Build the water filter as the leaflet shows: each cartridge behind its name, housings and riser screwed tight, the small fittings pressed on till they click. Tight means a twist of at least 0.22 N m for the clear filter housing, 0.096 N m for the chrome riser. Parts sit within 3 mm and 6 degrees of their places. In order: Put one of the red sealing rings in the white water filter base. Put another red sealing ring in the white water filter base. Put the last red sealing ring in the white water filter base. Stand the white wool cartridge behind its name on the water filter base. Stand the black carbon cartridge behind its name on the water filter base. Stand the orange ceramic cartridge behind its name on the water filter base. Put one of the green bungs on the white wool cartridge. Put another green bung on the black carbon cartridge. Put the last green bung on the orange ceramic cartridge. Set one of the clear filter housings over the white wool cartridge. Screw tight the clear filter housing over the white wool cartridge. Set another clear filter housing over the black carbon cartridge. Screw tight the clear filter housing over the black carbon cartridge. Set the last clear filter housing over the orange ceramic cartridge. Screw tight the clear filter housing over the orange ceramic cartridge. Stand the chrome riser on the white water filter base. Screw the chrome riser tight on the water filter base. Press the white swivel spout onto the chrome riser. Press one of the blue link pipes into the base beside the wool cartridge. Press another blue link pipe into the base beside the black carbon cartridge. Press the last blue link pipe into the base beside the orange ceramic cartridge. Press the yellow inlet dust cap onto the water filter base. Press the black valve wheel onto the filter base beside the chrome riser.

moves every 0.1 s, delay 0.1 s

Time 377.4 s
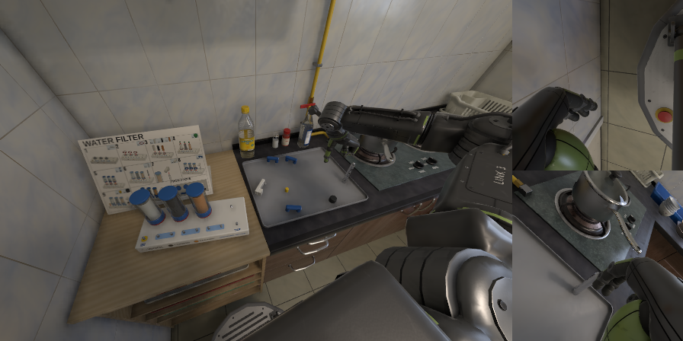C545 R582608376499600500593501536070t515505624i524589625m506589625r490541565l479539559e606547308 L438739204553561441570430489096t515512623i521394624m504394625r487393622l472396602e405621221 E475545

R548507511501514499500
R543512510500514499500
R535514508500514499500
R522514505501512499500
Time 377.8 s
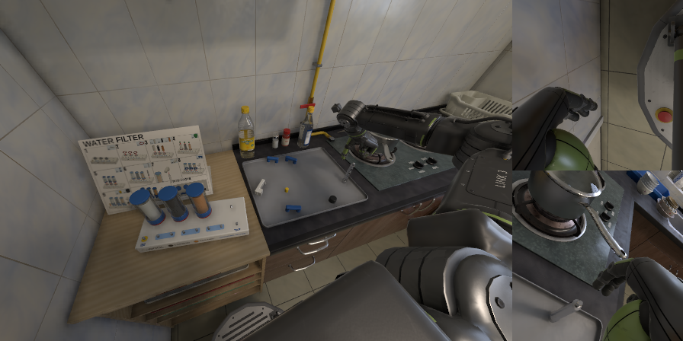C545 R602613381499600499599501515069t515505624i524589625m506589625r490541566l479539559e606549309 L438739205553561441570430489096t515512623i521394624m504394625r487393622l472396602e405621221 E475545

R510512502501509499500
R503507500501505500500
hold
hold
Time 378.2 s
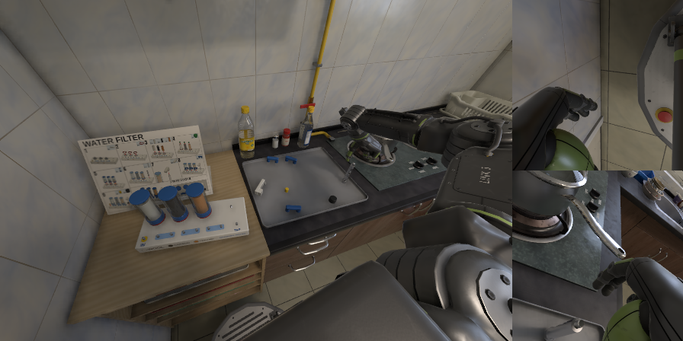C545 R607618382499600500600501504069t515505624i524589625m506589625r490541566l479539559e604550311 L438739204553561441570429489096t515512623i521394624m504394625r487393622l472396602e405621221 E475545

hold
hold
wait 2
R498498498
hold
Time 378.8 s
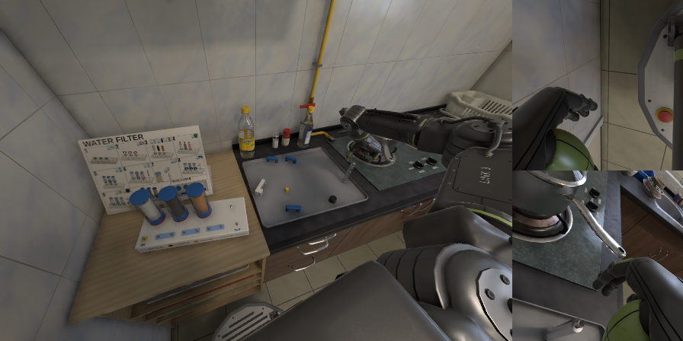C545 R607618382500600500600500504069t515505624i524589625m506589625r490541566l479539559e604550311 L438739204553561441570430489096t515512623i521394624m504394625r487393622l472396602e405621221 E475545

R499498499
hold
hold
R496506500t500513501i500486501m500488500
R493513501500500499500
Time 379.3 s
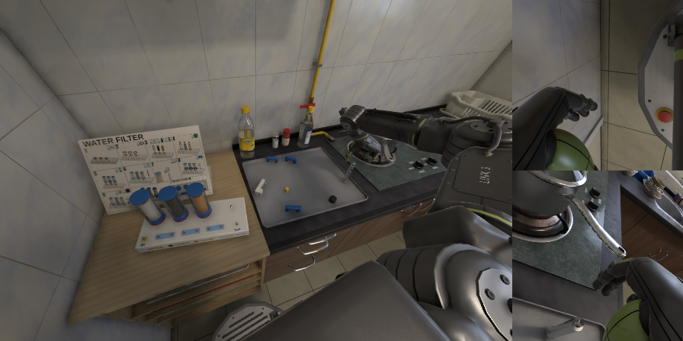C545 R606618383500600500600500504068t515505624i524588625m506588625r490541566l479539559e604550311 L438739204553561441570430489096t515512623i521394624m504394625r487393622l472396602e405621221 E475545

R494518501t500511500i500488500m500488500
R496520500t500502500
R498518499t500502500
R500513499t500499500
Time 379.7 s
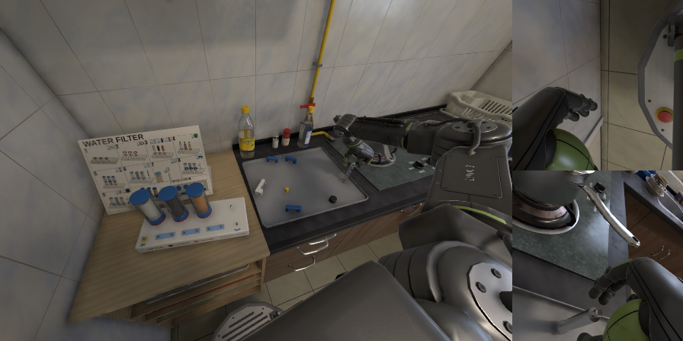C545 R604628383500600500600500504042t515517625i524573625m506574626r490541566l479539559e601552315 L438739204553561441570429489096t515512623i521394624m504394625r487393622l472396602e405621221 E475545

R500506499t501507499i499496500m500496499
Rt500502500i500499500m500499500
Rt500502500i500501500m500501500
Rm500502500
Rt500506500i500495500m500495500
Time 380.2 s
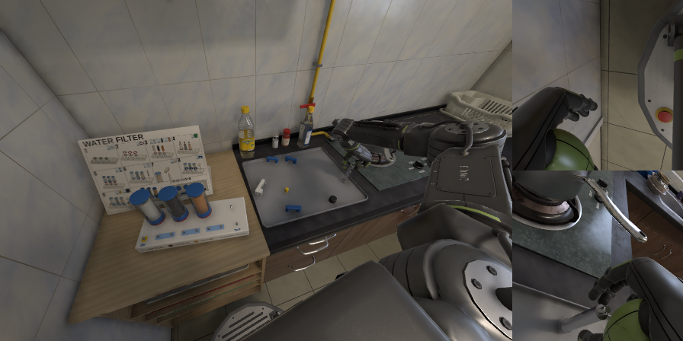C545 R604630383500600500600500504038t515520625i524573625m506573625r490541566l479539559e600553315 L438739204553561441570429489096t515512623i521394624m504394625r487393622l472396602e405621221 E475545

Ri500495500m500495500
Rt500506500i500495500m500495500
Rt500505500i500495500m500495500
Rt500505500i500495500m500495500
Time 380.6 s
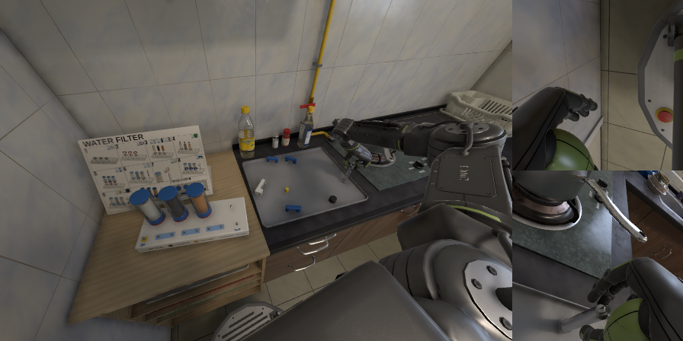C545 R604630383500600500600500504026t515527625i524567625m506568625r490541566l479539559e600553315 L438739204553561441570430489096t515512623i521394624m504394625r487393622l472396602e405621221 E475545

Rt500505500i500495500m500495500
Rt500505500i500495500m500495500
Rt500505500i500495500m500495500
Ri500494500m500499500
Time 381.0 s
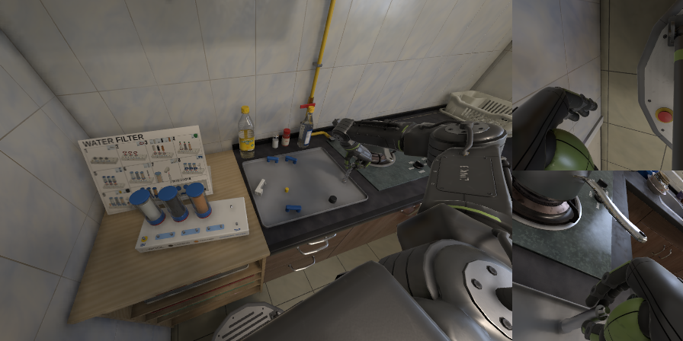C545 R604630383500600500600500504013t516533625i524560626m506561626r490541566l479539559e600553315 L438739204553561441570430489096t515512623i521394624m504394625r487393622l472396602e405621221 E475545

Rt499500500i500494500
Rt499503499i500499499m500498499
Rt501513496i499496498m499493497r500500499
Rt503521493i498493497m499490496r500500497l501500497
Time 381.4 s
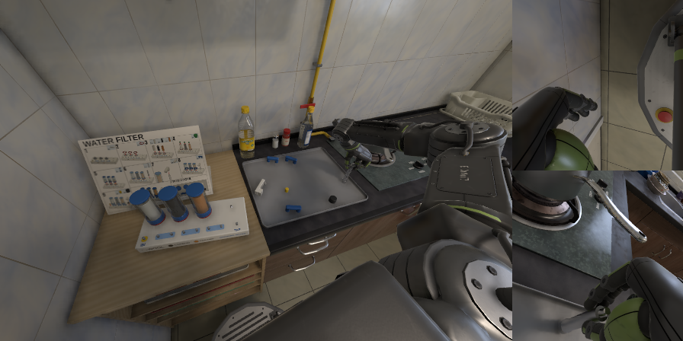C545 R604630383500600500600500504011t515534625i524557625m506561626r490541565l479539559e600553315 L438739204553561441570430489096t515512623i521394624m504394625r487393622l472396602e405621221 E475545

Rt503521493i498492497m499489496
R499497499t502519493i498492497m500489495r500500497
R499490499500499500500i498491497m500488495r500500497l501501497
R499482499500498500500t501520493
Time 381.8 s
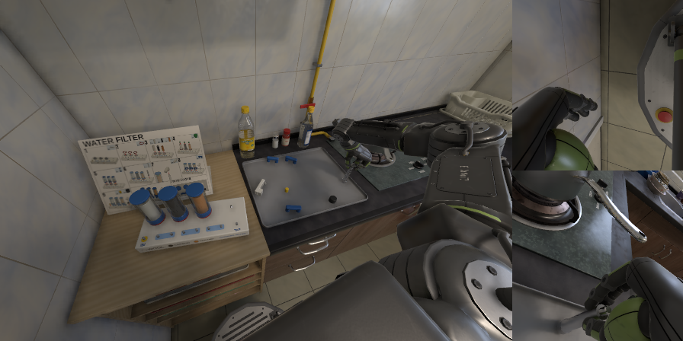C545 R604629383500600500600500504008t516536624i524557625m506561626r490541562l479539556e600553315 L438739204553561441570430489096t515512623i521394624m504394625r487393622l472396602e405621221 E475545

R497480497500495500500t501520492r500500497l500501498
R493481496500491500500t502522491i498490496m500487494l500500498
R485481494500487500500t502524490i498489495m500486493r500501497l500500498
R477478492500484500500t502525489m499485493l500501498
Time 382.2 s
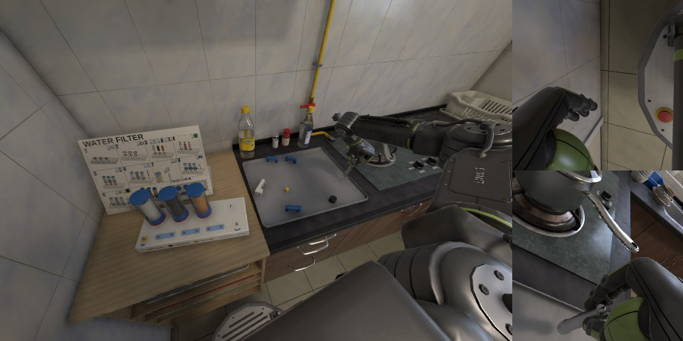C545 R601621382500600500599500517008t516536624i524556625m507561626r490541558l479540553e605551311 L438739204553561441570430489096t515512623i521394624m504394625r487393622l472396602e405621221 E475545

R469475489499482500500
R463475487499482500500t502525490r499501499
R462477486500483500500t502524490l500501499
R462479487500484501500
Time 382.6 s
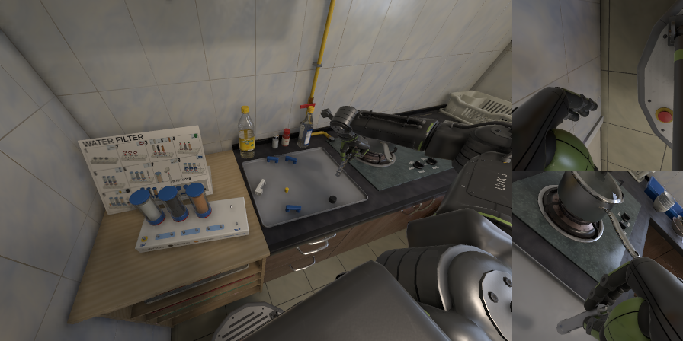C545 R586611378501600500591499542007t516537624i524555625m505561626r490542557l478541551e608550307 L438739204553561441570429489096t515512623i521394624m504394625r487393622l472396602e405621221 E475545

R465480488499484501500
R466481488499483500500
R465481488500483500500
R464481488500484501500
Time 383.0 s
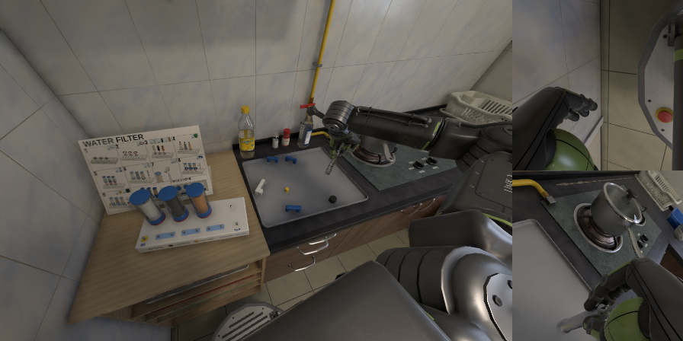C545 R572603373501600500577499563007t516537624i524555624m505561626r490542556l478542551e608549306 L438739204553561441570430489096t515512623i521394624m504394625r487393622l472396602e405621221 E475545

R469483489499488501500
R476487491499492500500
R486492495500495500500
hold
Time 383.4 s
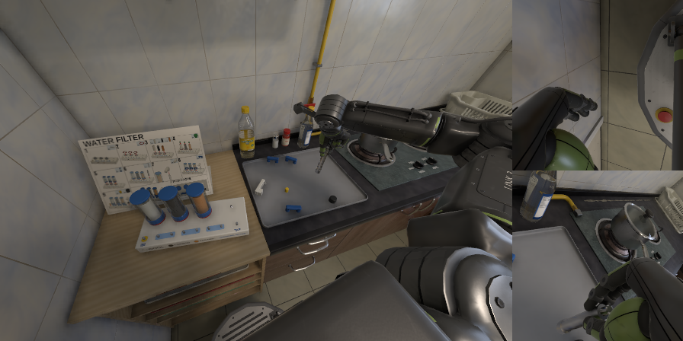C545 R562598370501600500568500573007t516537624i524555624m505561626r490542556l478542551e607547308 L438739205553561441570429489096t515512623i521394624m504394625r487393622l472396602e405621221 E475545

R500498499
hold
Rt501523490m501484492r500501499 B499500501
B495498510
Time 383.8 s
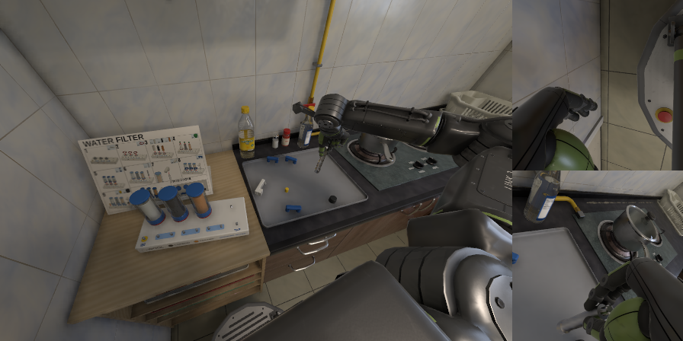C545 R561598370500600500568500574007t516537624i524555624m505561626r490542556l478542551e607547308 L438739205553561441570430489096t515512623i521394624m504394625r487393622l472396602e405621221 E475545

B487496527
B479493544
B472491556
B470489561
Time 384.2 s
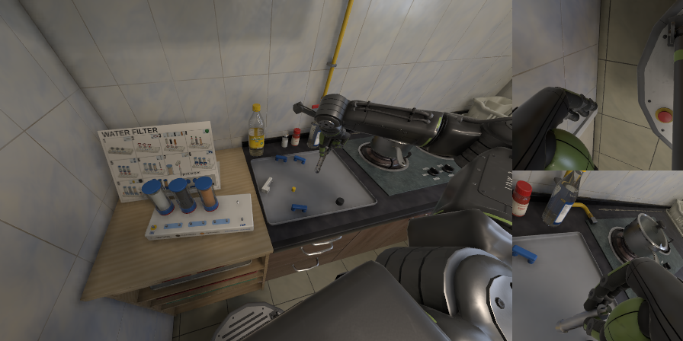C545 R562598369500600500568500574007t515536624i524555624m507561626r490543556l478542550e608547307 L439739204553561441570429489096t515512623i521394624m504394625r487393622l472396602e406621220 E475545

B471490559
B476492550
B483495535
B493497516
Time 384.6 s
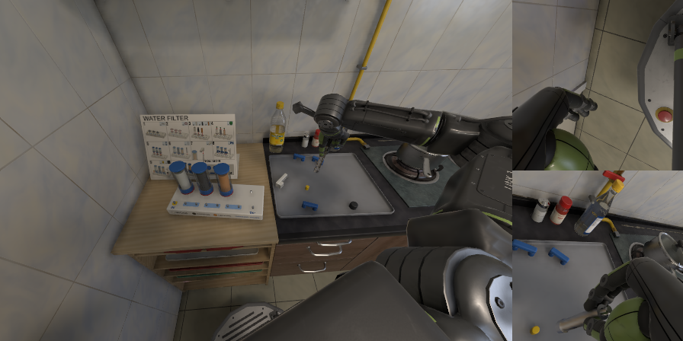C545 R561597370500600500568500574007t515536624i524555624m507561626r490543556l478542550e607547309 L438739205552561441570430489096t515512623i521394624m504394625r487393622l472396602e404621225 E475545

hold
hold
hold
hold
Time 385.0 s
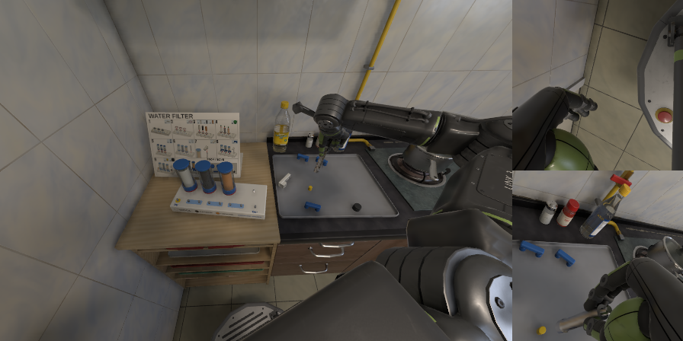C545 R561598370500600500568500574007t515536624i524555624m507561626r490543556l478542550e607547308 L438739204553561441570429489096t515512623i521394624m504394625r487393622l472396602e405621221 E475545

Rt503524490i497492497
R500498497
hold
hold
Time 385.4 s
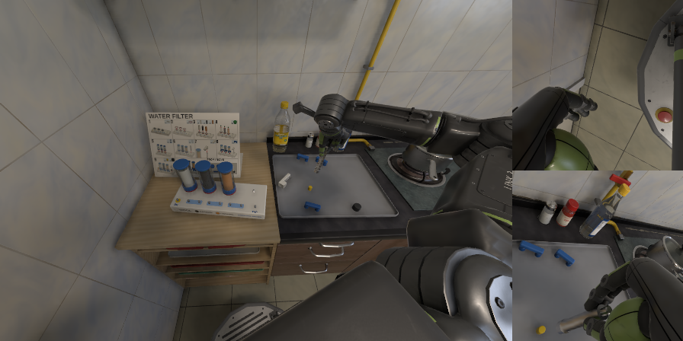C545 R561598370500600500568500574008t515536624i523555625m507561626r490543556l478542550e607547308 L438739205553561441570430489096t515512623i521394624m504394625r487393622l472396602e405621222 E475545

R490501498500498500500
R480503496500495500500
R469505495500492500500
R461507494500489500500
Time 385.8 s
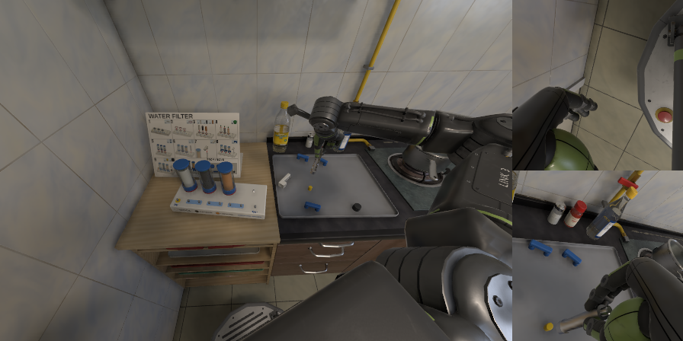C545 R556599369500600500564500577008t515536624i523555625m507561626r490543556l478542550e605547310 L438739205553561441570430489096t515512623i521394624m504394625r487393622l472396602e405621221 E475545

R456508494500485500500
R454509493500483500500e480496517
R455509493500483500500e480494516
R456509493500483501500e480497515
